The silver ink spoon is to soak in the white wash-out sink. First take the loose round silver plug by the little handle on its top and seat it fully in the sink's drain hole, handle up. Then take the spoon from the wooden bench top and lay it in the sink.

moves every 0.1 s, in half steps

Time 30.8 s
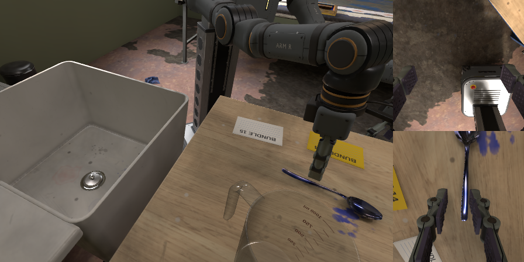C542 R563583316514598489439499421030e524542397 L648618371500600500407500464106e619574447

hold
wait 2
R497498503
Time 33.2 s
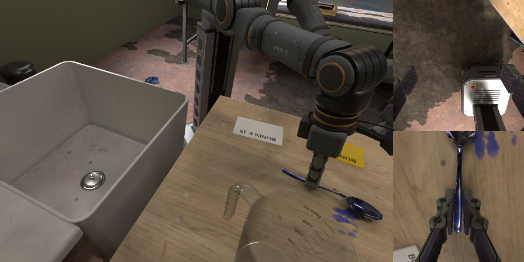C542 R562590313514598489440499420009e524532396 L648618371500600500407500464106e619573447

R494454508e500502500 Le501496497
R483442506499500496500
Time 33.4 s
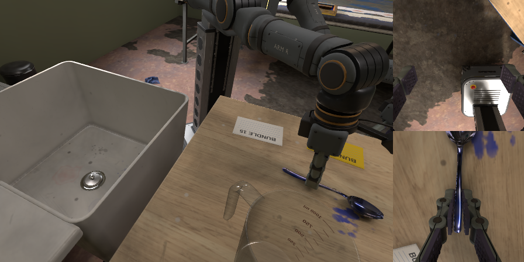C542 R562588313514598489440499420009e524532396 L648619371500600500407500464106e619574447

R467446508498500494500
R452458509497498492500
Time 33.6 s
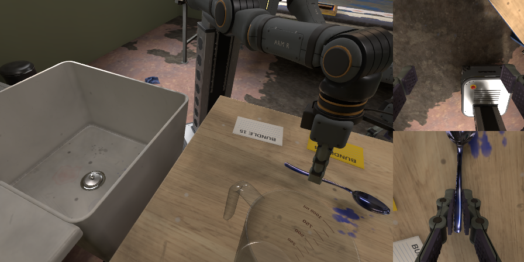C542 R562584313515598488440499420009e523536396 L648618371500600500407500464106e619574447

R441466508495498491500
R419470512494498489500
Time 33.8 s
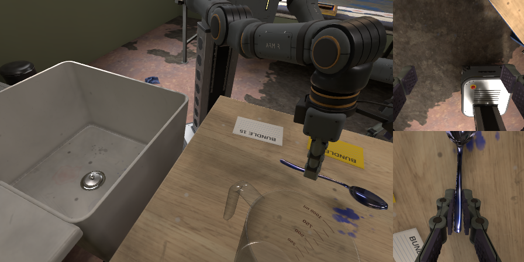C542 R557581313517598487441500420009e520544396 L648618371500600500407500464106e619574447

R393472517490498484500
R368476524488498483500
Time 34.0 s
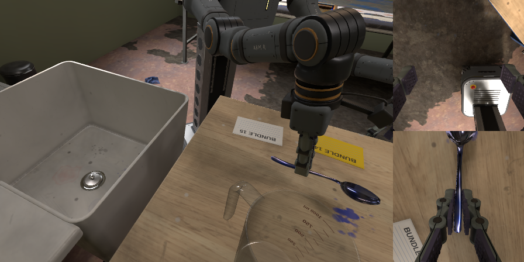C542 R551578314520597485441500419009e516551396 L648619371500600500407500464106e619574447

R356482530485500482500
R350488537486500486500
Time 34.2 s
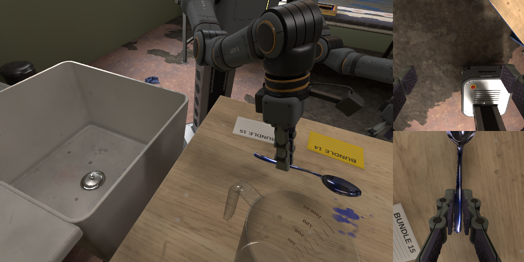C542 R541577315525595481441500419009e508559397 L648618371500600500407500464106e619574447

R351490541487502488500
R351492541
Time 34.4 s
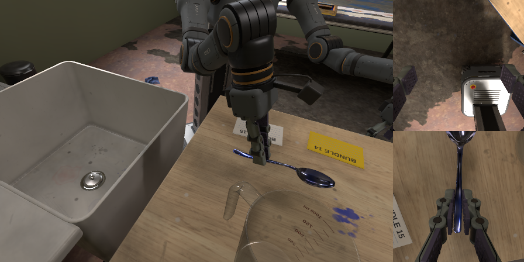C542 R530576318529593477440499420009e498566399 L648618371500600500407500464106e619574447

R350492543495504493500
R349492541499506498500
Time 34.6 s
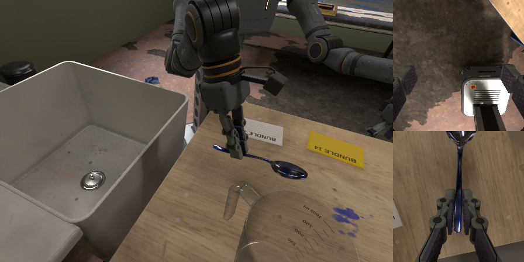C542 R519576321530592475440498420009e487569401 L648618371500600500407500464106e619574447

R348492540503510501500
R348492540508512504500
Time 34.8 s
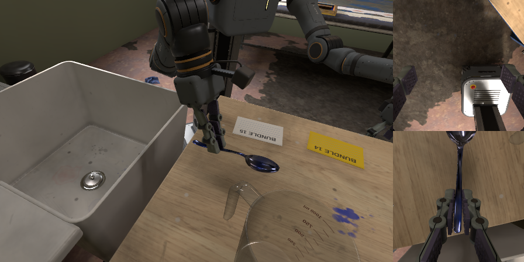C542 R508575324530592474438498422009e476569404 L648618371500600500407500464106e619573447

R348492540510514505500
R348494540511514507500
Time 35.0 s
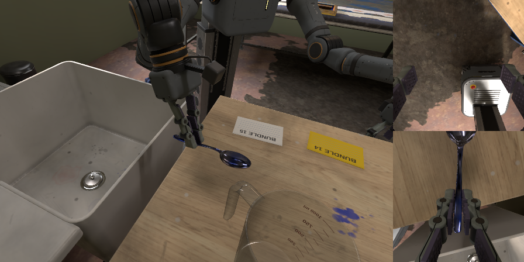C542 R497575326528593475435499424009e466567407 L648618371500600500407500464106e619573447

R348494540513514508500
R349496541514516510500
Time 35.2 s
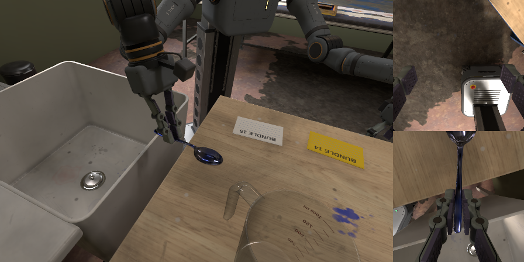C542 R485575329526594477433500426009e457564410 L648618371500600500407500464106e619573447

R350498543517516511500
R350504543517516513500
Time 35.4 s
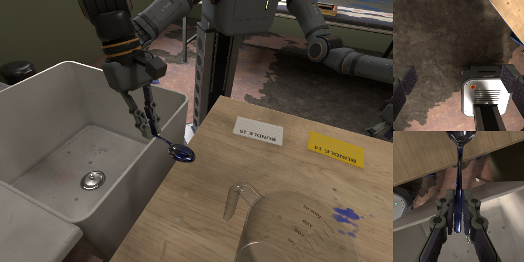C542 R474575332523595480430501429009e450560414 L648618371500600500407500464106e619573447

R350508545517516513500
R353516546518516515500
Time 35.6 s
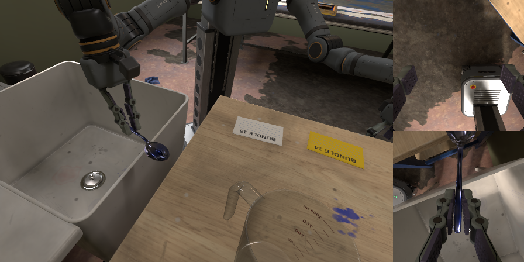C542 R463575335519597483427502432009e444556417 L648618371500600500407500464106e619573447

R356526548518518515500
R363542551521516516500
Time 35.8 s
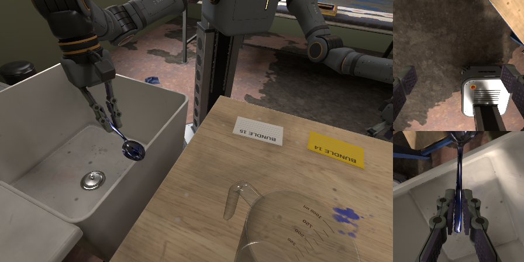C542 R452577338515598487424503435009e439552421 L648618371500600500407500464106e619573447

R370558551521514518500
R385578552521512518500
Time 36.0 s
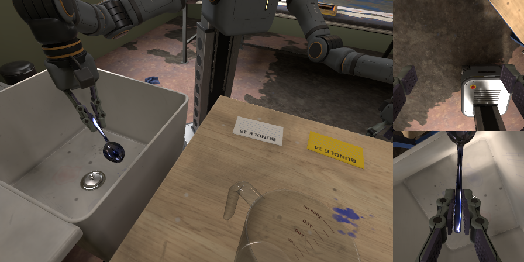C542 R442581341511599492421504438009e436550424 L648618371500600500407500464106e619573447

R402596552521508518500
R423614553519504517500
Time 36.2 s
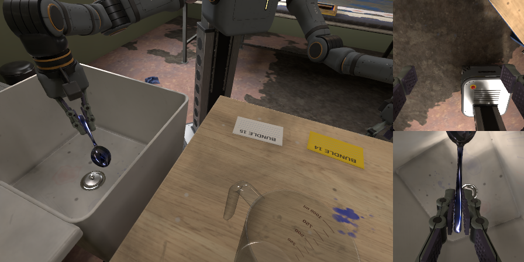C542 R434588345506600497420504441009e434548426 L648618371500600500407500464106e619573447

R442626553517500513500
R457634552514498510500
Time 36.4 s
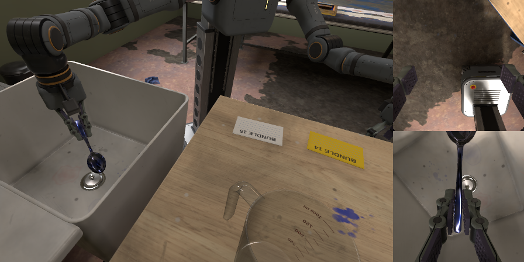C542 R429597348502600502419503441009e433549428 L648618371500600500407500464106e619573447

R466636553510496505500
R473638554505494502500
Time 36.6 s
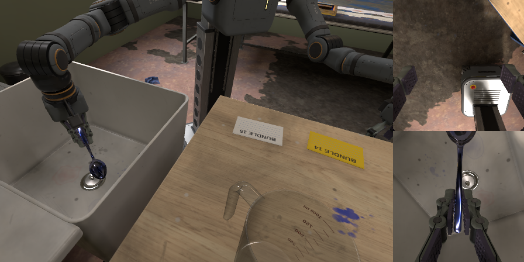C542 R426607352501600506420504441009e433551430 L648618371500600500407500464106e619573447

R478638557501494497500
R482636562498492494500
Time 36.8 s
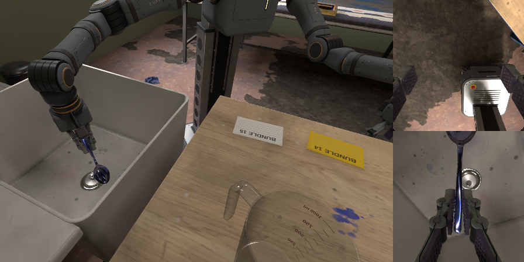C542 R424618355500600507421505439009e432551432 L648618371500600500407500464106e619573447

R483634566495492493500
R485632569493492492500
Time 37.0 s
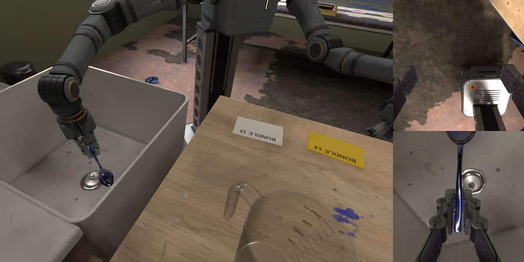C542 R423629360502600506422506438009e430552435 L648618371500600500407500464106e619573447

R486630573488492491500
R488626579485492488500
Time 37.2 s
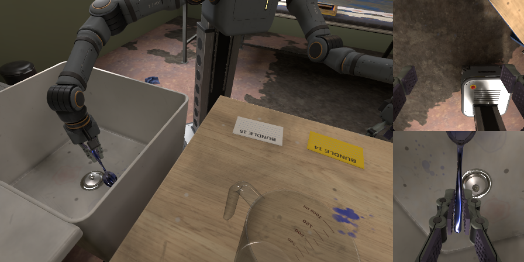C542 R422639365504600504423506436009e429552438 L648618371500600500407500464106e619573447

R487622583481492490500
R491616586480492490500
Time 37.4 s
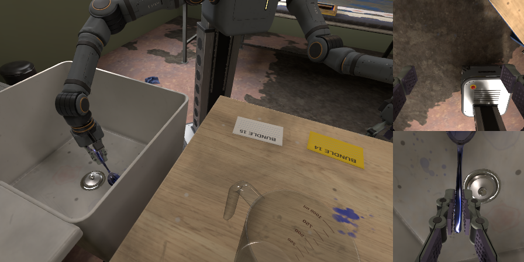C542 R421646369507600502425506434009e428552441 L648618371500600500407500464106e619573447

R491610586478492491500
R494600579478494493500
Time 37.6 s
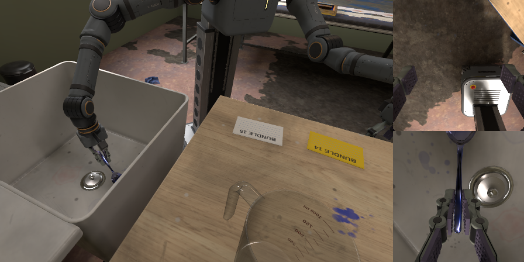C542 R420658376510599495427504432009e427552444 L648618371500600500407500464106e619573447

R496588565481496494500
R497572544486498497500
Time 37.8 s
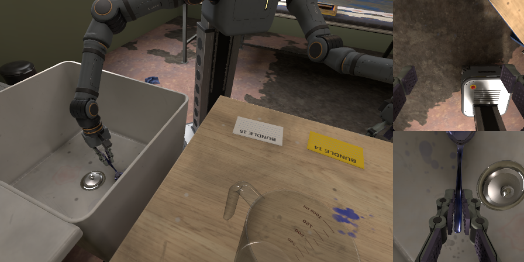C542 R420665382512599490428502431009e427555448 L648618371500600500407500464106e619573447

R500556523
R501536508
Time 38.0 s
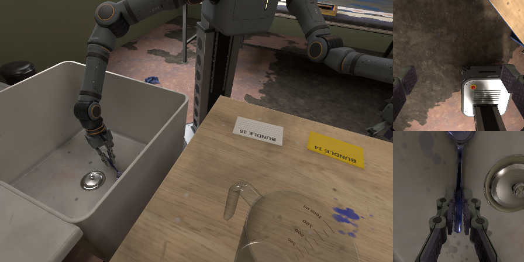C542 R419669384513598488428501431009e428560451 L648618371500600500407500464106e619573446

hold
hold
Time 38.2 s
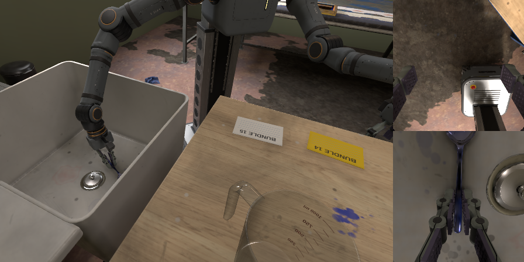C542 R419672384513598487428500431009e429563452 L648618371500600500407500464106e619573446

hold
hold
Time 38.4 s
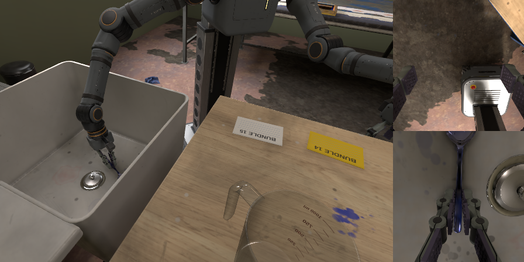C542 R419672384513598486428500431009e430564452 L648618371500600500407500464106e619573446

hold
R501498502
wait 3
R501498502500500500527
hold
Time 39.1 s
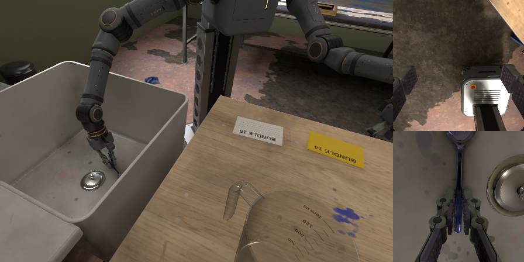C542 R419672384513598486428500431009e430564452 L648618371500600500407500464106e619573446

hold
hold
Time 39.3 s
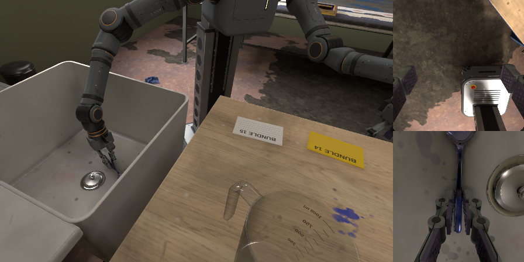C542 R419673384513598487428500431015e430564452 L648618371500600500407500464106e619573446

hold
hold
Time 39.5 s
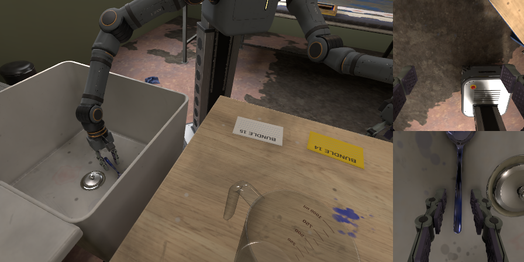C542 R419673384513598487428500431036e430564452 L648618371500600500407500464106e619573446

R501490502
R501472502
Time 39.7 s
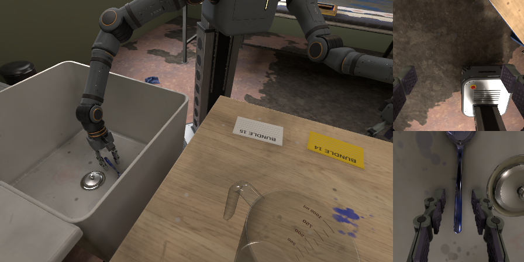C542 R420672384513598487428500431036e430564452 L648618371500600500407500464106e619573446

R501450496503500501500
R506424476509498501500
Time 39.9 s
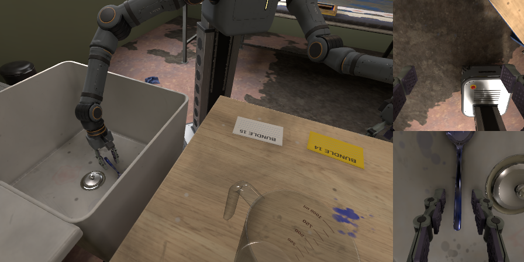C542 R419670384513598487428500431036e428560451 L648618371500600500407500464106e619573446

R512404455518496502500
R519390436522496501500
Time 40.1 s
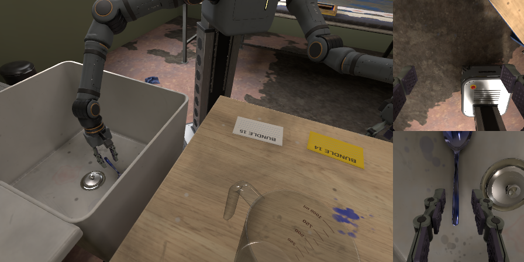C542 R420664382512599490428502430036e427554447 L648618371500600500407500464106e619573446

R522382426524496502500
R524376424522496503500
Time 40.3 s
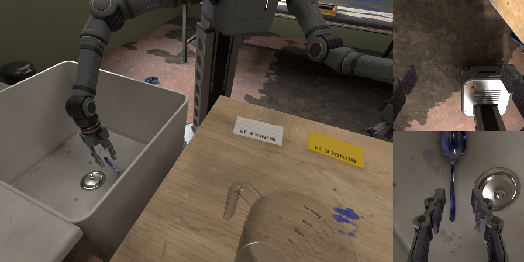C542 R421656376512599496429506430036e427551443 L648618371500600500407500464106e619573446

R524372425520496503500
R526368429517498505500
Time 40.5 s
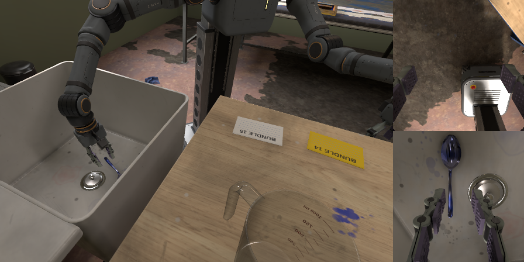C542 R423647370511599501430509429036e428551440 L648618371500600500407500464106e619573446

R527366433515498505500
R527364439511500507500
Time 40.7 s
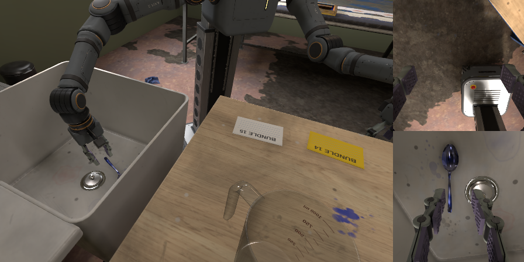C542 R424640366510599505430511429036e429552437 L648618371500600500407500464106e619573446

R528362443508500506500
R529362449
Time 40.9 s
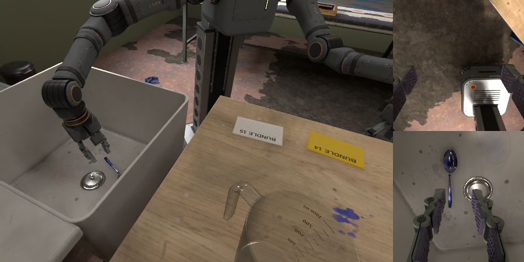C542 R427628360508599508430512429036e431553434 L648618371500600500407500464106e619573447

R528366454503500503500
R526376461501500504500
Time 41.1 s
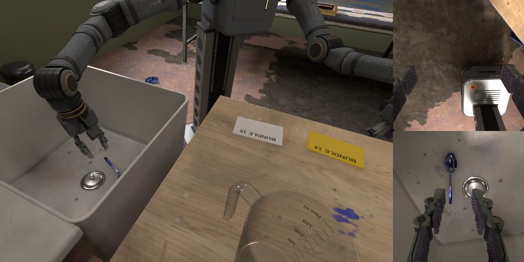C542 R428620357508599509430512429036e432553432 L648618371500600500407500464106e619573447

R525388468
R521408475499500503500
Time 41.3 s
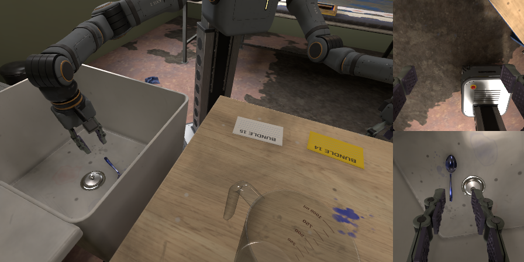C542 R430611353507599509430511429036e434553429 L648618371500600500407500464106e619573447

R515428484
R510454492
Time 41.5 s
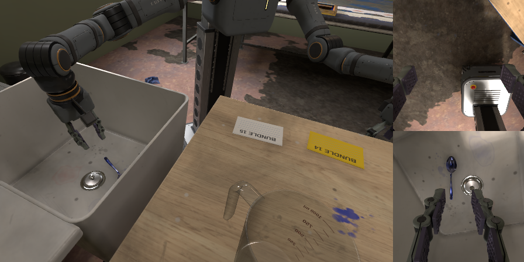C542 R432604351506599509430511430036e435553427 L648618371500600500407500464106e619573447

hold
R504488501
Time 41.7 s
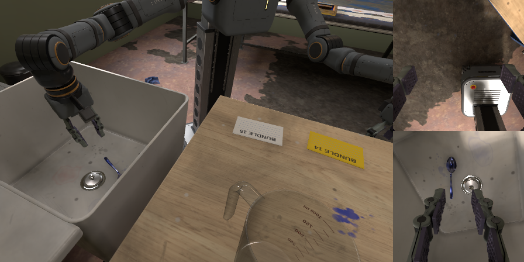C542 R432600350506599509430510429036e436553426 L648618371500600500407500464106e619573447

hold
hold
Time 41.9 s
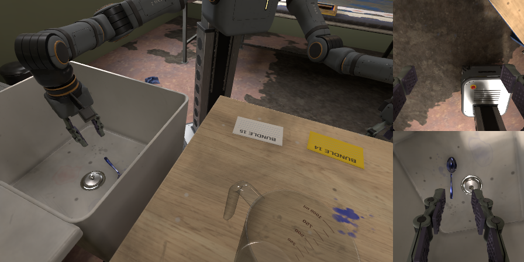C542 R432600350506599509430511429036e436554426 L648618371500600500407500464106e619573447

hold
hold
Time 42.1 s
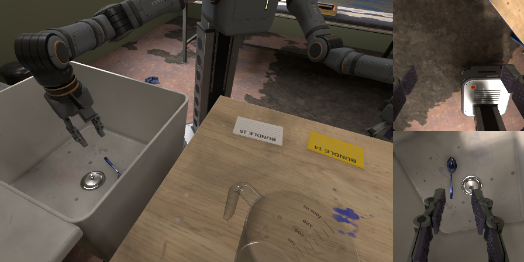C542 R433600350506599509430511429036e436554426 L648618371500600500407500464106e619573447

hold
hold
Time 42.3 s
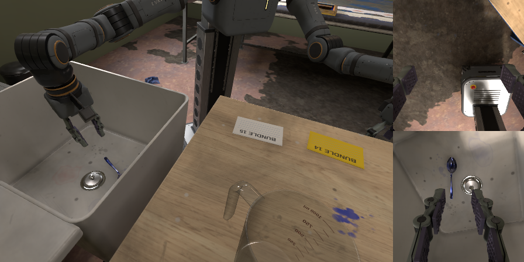C542 R433600350506599509430511429036e436554426 L648618371500600500407500464106e619573447

hold
hold
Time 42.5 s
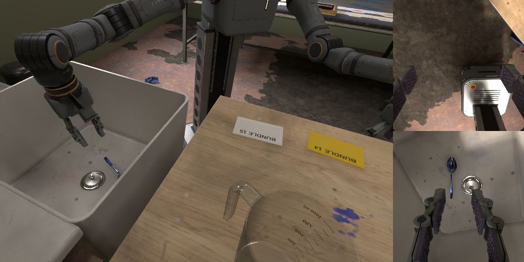C542 R432600350506599509430511429036e436554426 L648618371500600500407500464106e619573447

hold
hold
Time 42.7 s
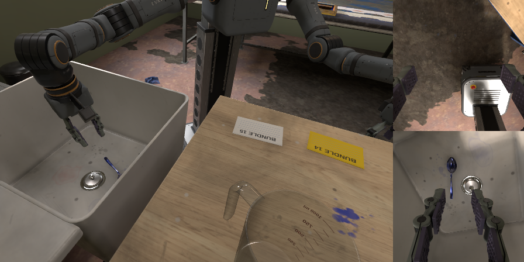C542 R433600350506599509430511429036e436554426 L648618371500600500407500464106e619573447

done
